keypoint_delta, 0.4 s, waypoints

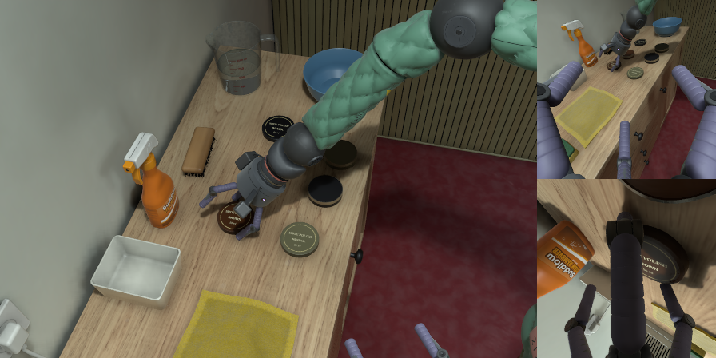R -146 929 646, -68 73 -8, 73 68 9, 99. L 100 721 282, -31 14 94, 90 -28 34, 102. Camera 1754, -5 78 62, 100 6 0

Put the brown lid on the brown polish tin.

R500499500524523504475477498 L500500500500500500500500500
